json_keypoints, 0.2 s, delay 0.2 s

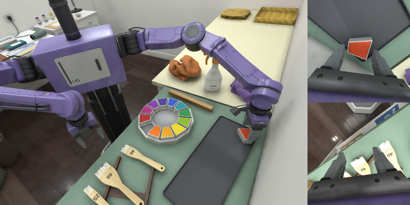R 381 -45 983, 0 0 -100, -22 97 0, 67. L 551 581 925, 0 0 -100, -91 42 0, 67. Base. Camera 852 141 1534, -71 14 -69, 30 94 -12
{"right": {"points": [381.6, -45.3, 1103.3, 391.1, -87.3, 983.2, 371.7, -2.5, 983.5]}, "left": {"points": [550.4, 581.5, 1045.3, 511.3, 599.5, 925.1, 590.1, 562.6, 925.4]}, "base": [0.0, 0.0, 0.000]}

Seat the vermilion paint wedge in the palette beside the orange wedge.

{"right": {"points": [381.6, -45.3, 1103.2, 391.1, -87.6, 983.1, 371.6, -2.3, 983.4]}, "left": {"points": [550.1, 581.1, 1032.2, 511.2, 599.4, 912.0, 590.1, 562.6, 912.4]}}
